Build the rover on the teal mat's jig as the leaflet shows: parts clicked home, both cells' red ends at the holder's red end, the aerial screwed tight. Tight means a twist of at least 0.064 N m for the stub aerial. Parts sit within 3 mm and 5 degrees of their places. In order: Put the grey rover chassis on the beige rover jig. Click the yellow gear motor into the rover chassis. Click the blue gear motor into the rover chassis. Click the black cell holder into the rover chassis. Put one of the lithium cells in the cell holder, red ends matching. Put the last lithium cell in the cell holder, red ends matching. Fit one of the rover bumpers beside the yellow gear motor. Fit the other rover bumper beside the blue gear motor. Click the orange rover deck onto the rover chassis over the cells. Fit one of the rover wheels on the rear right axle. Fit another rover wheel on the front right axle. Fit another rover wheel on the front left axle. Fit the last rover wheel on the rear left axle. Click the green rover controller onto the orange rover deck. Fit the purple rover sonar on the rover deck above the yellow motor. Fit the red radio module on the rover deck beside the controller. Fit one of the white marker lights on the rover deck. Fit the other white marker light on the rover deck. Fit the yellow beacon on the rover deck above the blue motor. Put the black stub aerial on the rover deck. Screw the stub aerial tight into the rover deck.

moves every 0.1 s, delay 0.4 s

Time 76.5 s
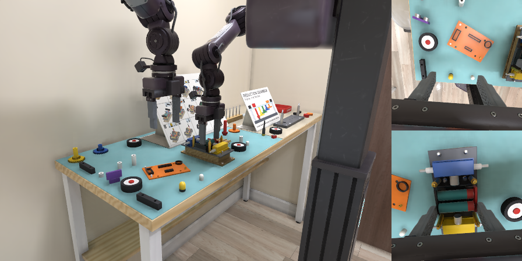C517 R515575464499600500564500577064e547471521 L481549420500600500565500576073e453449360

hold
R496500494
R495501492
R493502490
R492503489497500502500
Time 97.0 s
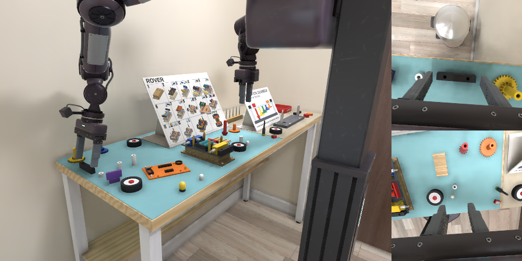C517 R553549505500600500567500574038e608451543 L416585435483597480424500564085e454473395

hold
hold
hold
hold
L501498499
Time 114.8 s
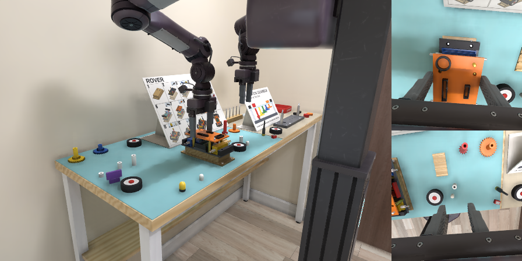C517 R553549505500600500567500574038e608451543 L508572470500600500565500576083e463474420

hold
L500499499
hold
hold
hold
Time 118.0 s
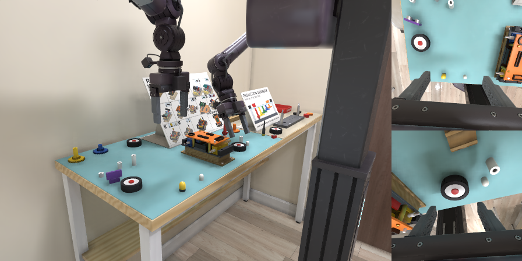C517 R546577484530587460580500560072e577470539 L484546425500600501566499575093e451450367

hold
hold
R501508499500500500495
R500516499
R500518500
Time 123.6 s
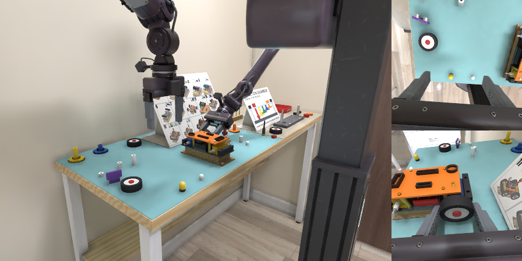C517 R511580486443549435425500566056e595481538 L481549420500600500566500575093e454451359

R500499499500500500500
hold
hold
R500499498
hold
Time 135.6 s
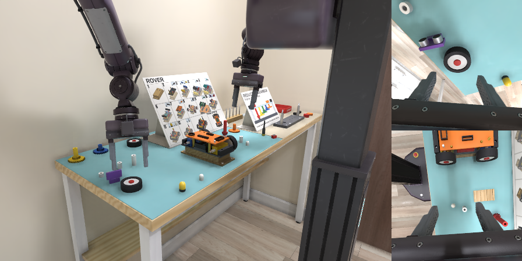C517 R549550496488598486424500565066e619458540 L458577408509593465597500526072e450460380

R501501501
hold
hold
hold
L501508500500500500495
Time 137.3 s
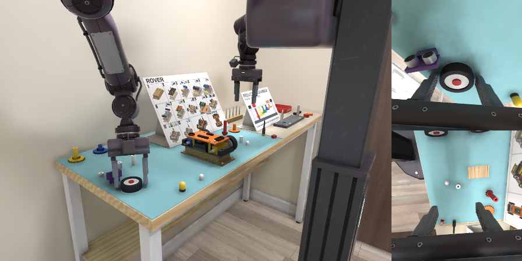C517 R552548504500600500424500565066e610455543 L458590408509593465597500525067e452471382

L501498499
L501491499
L501482500
L501473501503502501500
L504466503507505502500
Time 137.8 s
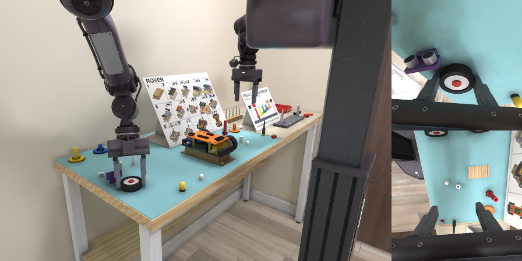C517 R552548504500600500424500565066e610455543 L458590408509593466597500525056e452471381

L515465510515510503500
L527468519523514503500
L535477524528517502500
L538486526530518501500
L540493526531518498500
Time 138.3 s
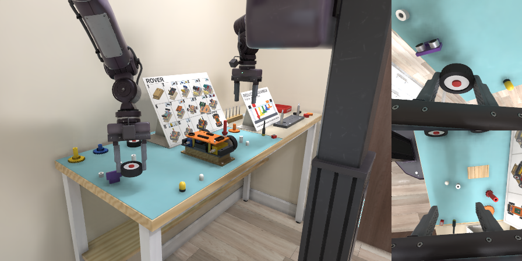C517 R552548504500600500424500565066e610455543 L459577410505596473598500520056e451464374

L540495526531518496500
L539496526531518494500
L539497525531518493500
L540497524530519491500
L541498522529519489500
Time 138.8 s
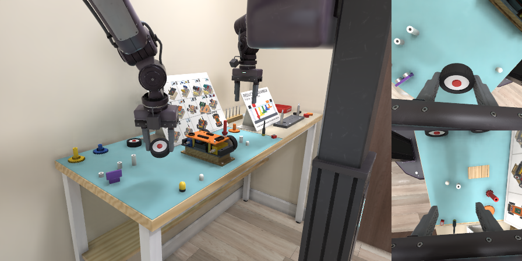C517 R552548504500600500424500565066e610455543 L479568423504597525599499487056e460460346

L542506521528518486500e492526518
R501500500 L539515518526518485500e489537531
L528524512521515486500
L516529508516512489500
L511525506509507493500
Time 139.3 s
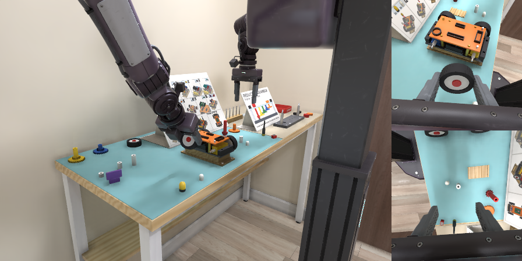C517 R552548504500600500424500565066e609455543 L501566436535567566589500454056e465463338

L510517506504503497500
L506508503
L502502501
hold
hold
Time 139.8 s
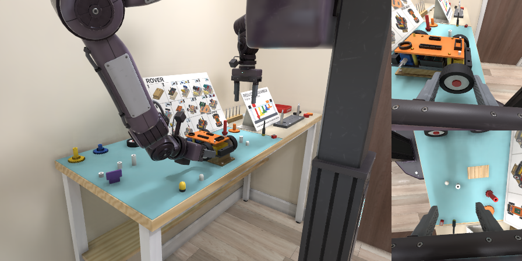C517 R552548504500600500424500565066e610455543 L512578443560537571576500436056e462482355

L501500499
hold
hold
L501500499
hold
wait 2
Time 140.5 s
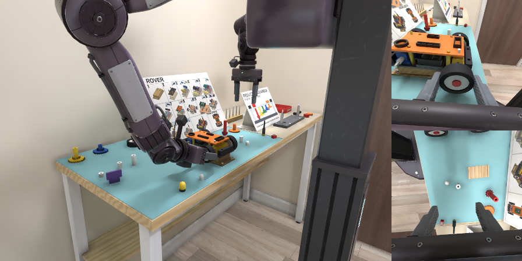C517 R552548504500600500424500565066e610455543 L512580443560536571576500435056e462485357

L502500500501501500500
L503499502501502499500
L503499503
L503499504
L504499504
L504499503
L504500503
L504500504
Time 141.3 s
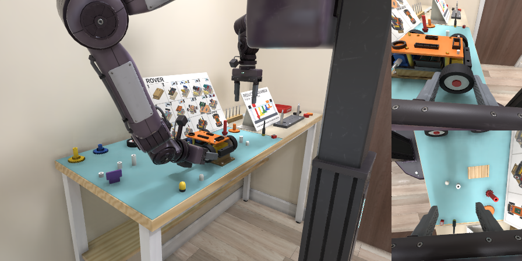C517 R552548504500600500424500565066e610455543 L513580444562535570575500434056e462486358

L504499504
L504499503
L504499503
L505499504
hold
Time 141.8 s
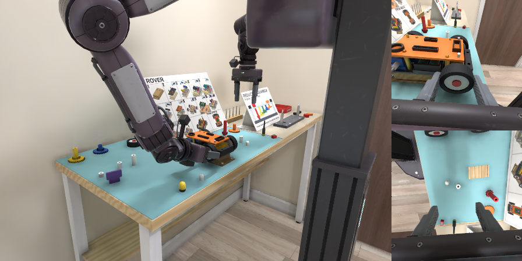C517 R552548504500600500424500565066e610455543 L515580446562535570575500434056e462487359

L502499503
hold
hold
L501500500500500500500
hold
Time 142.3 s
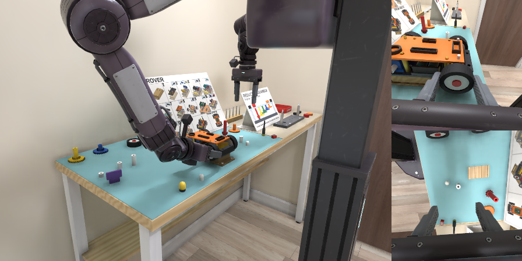C517 R552548504500600500424500565066e610455543 L517580448561535571576500434056e462488360

hold
hold
L501499500500500500500
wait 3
L501499500500500500500
hold
hold
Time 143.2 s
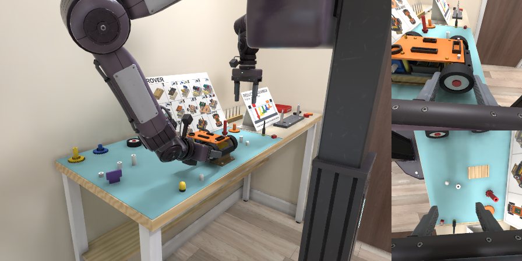C517 R552548504500600500424500565066e610455543 L516580448561535571576500435056e462487360

hold
L501500500500501500514
L501500500500501500511
hold
L501500499500500500500
L500499498
L497497495501501500500
L493494492501502500500
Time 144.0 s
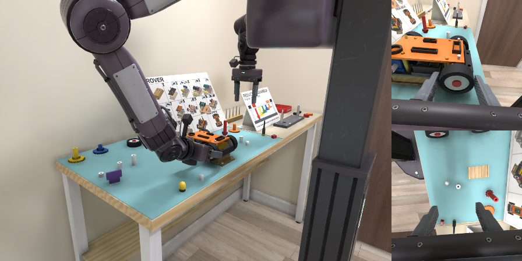C517 R552548504500600500424500565066e610455543 L516580448561536571576500435069e462487359

L488489486497501503500
L484483481492500506500
L484475482486500512500
L486468486480500517500
L484468486477501519500
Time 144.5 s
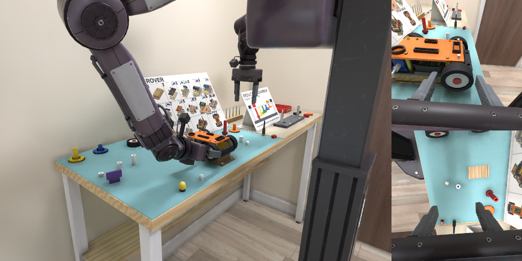C517 R552548504500600500424500565066e610455543 L514578445562536570575500434067e462486358

L480473484477501520500
L476476482476501521500
L474477480476501521500
L472476479476500521500
L471475479476500520500e480483532
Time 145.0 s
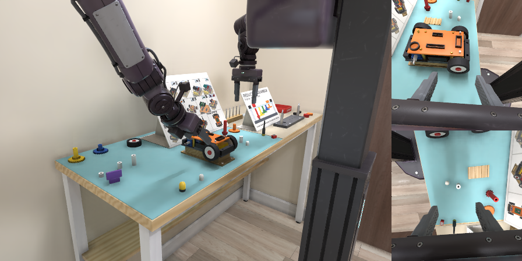C517 R552548504500600500424500565066e610455543 L504564436546571553575500434067e461465345

L470477480479500518500
L472481482484500515500
L480491486489500510500
L489503491493500506500
L496506495496500503500
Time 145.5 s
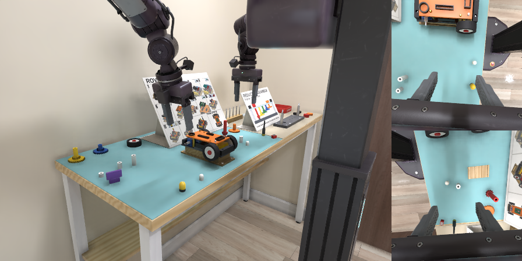C517 R552548504500600500424500565066e610455543 L489550426513598515575500434067e458456349

hold
hold
hold
hold
L500499500
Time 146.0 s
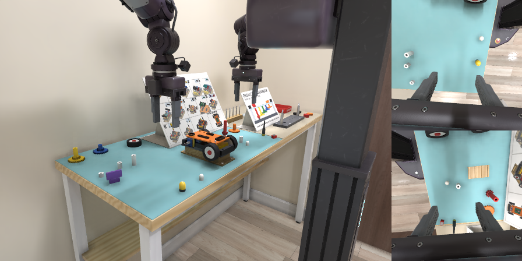C517 R552548504500600500424500565066e610455543 L482549420500600500575500434067e454453358

hold
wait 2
B503500500
B512500500
B523499500
B530499500
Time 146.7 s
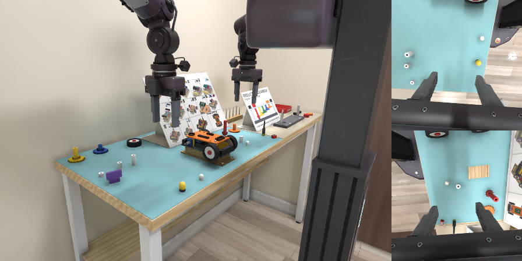C517 R552548504500600500424500565066e610455543 L481548421500600500575500434067e454453358

B530499500
B522499500
hold
hold
hold
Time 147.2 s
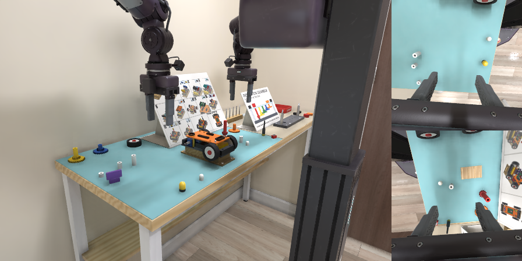C517 R545548511500600500424500565066e601455551 L474548427500600500575500434067e445453366

hold
hold
hold
hold
hold
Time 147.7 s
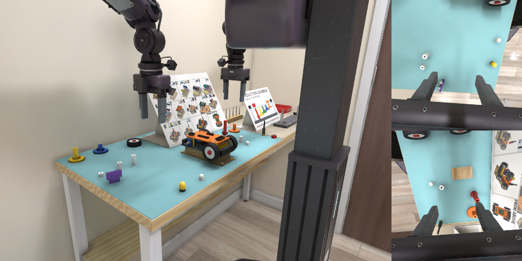C517 R543548512500600500424500565066e600455552 L472548429499600500575501434067e444453367

hold
hold
L496502507499492501505
L490506517498482501500
L487509524497472502500
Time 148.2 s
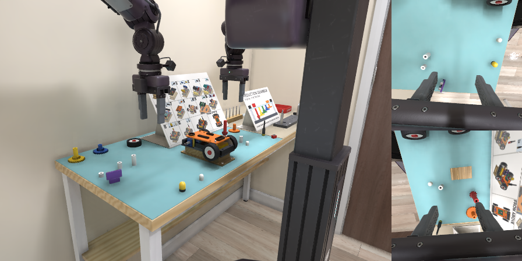C517 R541548514500600500424500565066e599455552 L471549430500600500575500434067e443453368

L487509527495464502500
L488508526495460502500e494498544
L489508523495458501500e497496540
L490507522494457500500e499499535
L491507521494457499500e501500531
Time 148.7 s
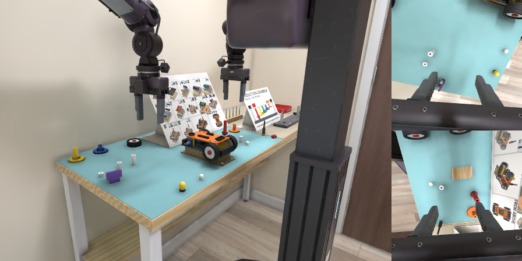C517 R542548514500600500424500565066e599455552 L467551436499600497589500455070e441454377

L491507520495458498500e501503525
L491507520495458497500e502502521
L492507520496458497500e502505516
L492505521497458497500e502509509
L493505520497458495500
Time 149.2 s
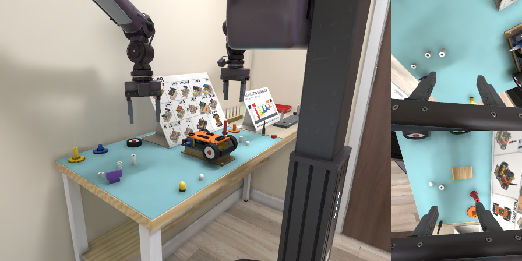C517 R542548514500600500424500565066e599455552 L461556451507599485592500540072e440454399

L493506520498458494500
L492507522499458494500
L491506523500458495500
L491506523501457495500
L490507524502457494500
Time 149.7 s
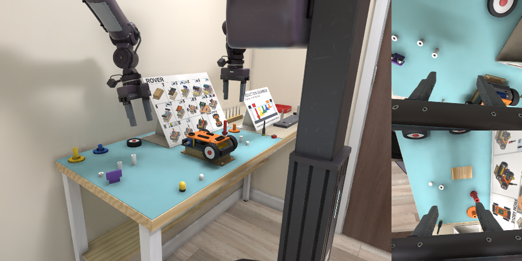C517 R542548514500600500424500565066e599455552 L456559462524597489542500591072e440457403

L489508525503458494500
L487508526504458495500
L486509528504458496500
L485512528505458497500
L486516527505461498500
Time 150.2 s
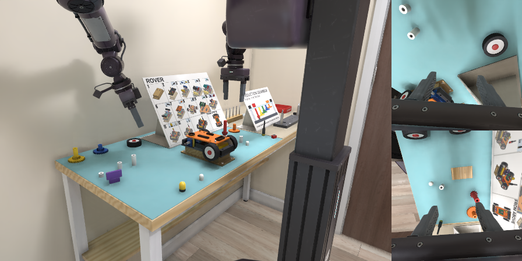C517 R542548514500600500424500565066e599455552 L451563475534593514462500593072e441468399

L487518523505466499500
L492517515504476500500
L496515507503486500500
L499508502502493500500
hold
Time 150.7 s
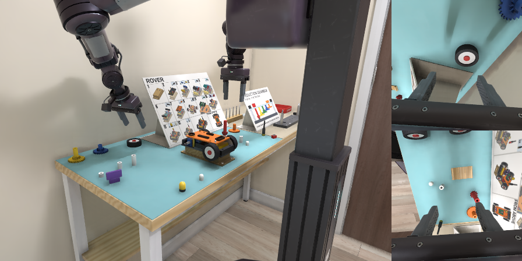C517 R542548514500600500424500565066e599455552 L443570490518589543408500539072e445480393

L501499499
hold
L501501499500501500495
L501508500
L501515500
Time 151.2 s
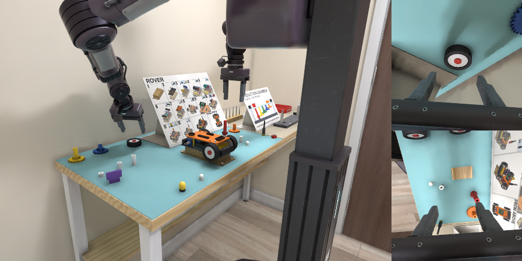C517 R542548514500600500424500565066e599455552 L440576495507586550401500513072e447486392

L501518499500500501505
L501517499
L500516499
L501515499
L501511498e501502509
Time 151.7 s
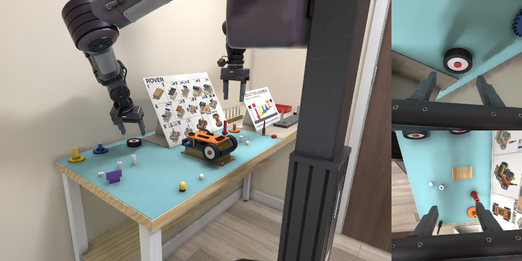C517 R542548514500600500424500565066e599455552 L441580495507586550401500514067e448487393

L501506499500500500479e500500507
hold
L501500499
hold
hold
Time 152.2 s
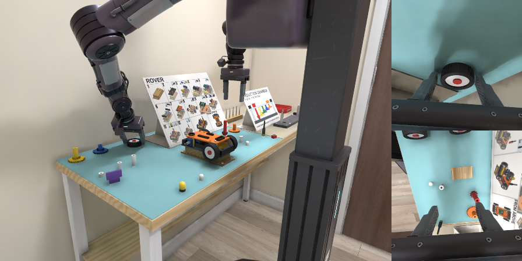C517 R542548514500600500424500565066e599455552 L441589495507587549401500514067e450490396

hold
L501498499
L501491499
L500481499500499500500
L501472498497496499500
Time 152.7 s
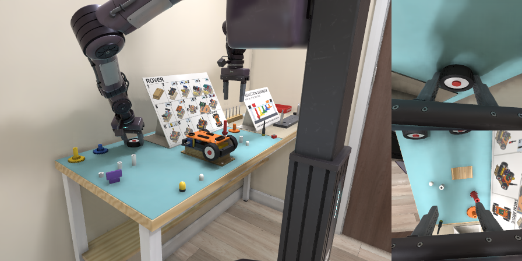C517 R542548514500600500424500565066e599455552 L441590495507587549401500514056e450491397

L503467495493491498500
L511465488488482495500
L519468479483473492500
L525476475480469490500
L528485473480469487500e500498517
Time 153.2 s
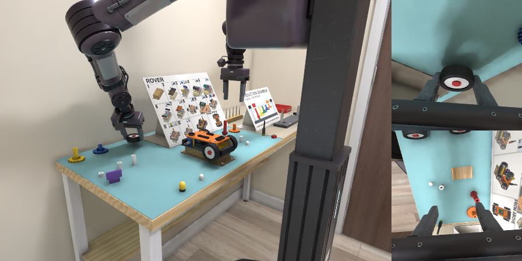C517 R542548514500600500424500565066e599455552 L441583495506588548401500511055e448488394

L529492473483469484500e501500514
L530495474485468482500e499495510
L531498474487468480500e496490503
L530498476489468479500
L529498477492468478500
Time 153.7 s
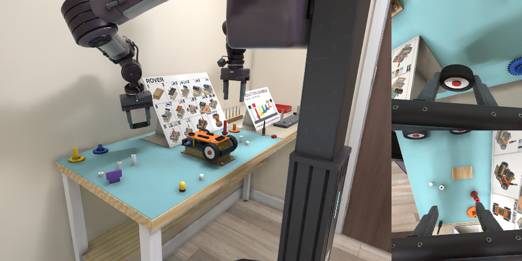C517 R542548514500600500424500565066e599455552 L451568484504597522408512462055e446484397

L530498479495468477500
L530498481498468477500
L529498481501469477500
L529498482504468477500
L528499483506469478500
